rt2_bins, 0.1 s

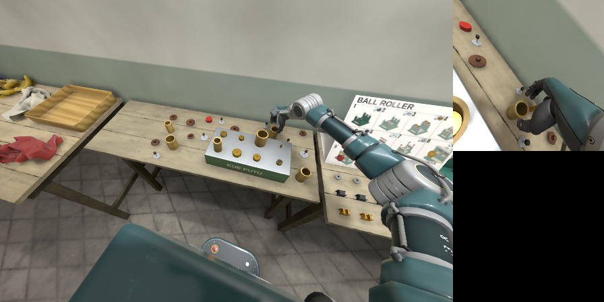R 689 -12 89, 0 1 -100, 86 51 1, 54, tips 15 12 125, 24 82 125, 7 81 125, -10 40 66, -21 39 60. Base. Camera 122 23 619, 53 21 -82, 36 -93 0

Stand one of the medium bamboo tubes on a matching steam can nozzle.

0 128 128 128 128 128 128 110 128 128 128 128 128 128 128 128 128 128 128 128 128 128 128 128 128 128
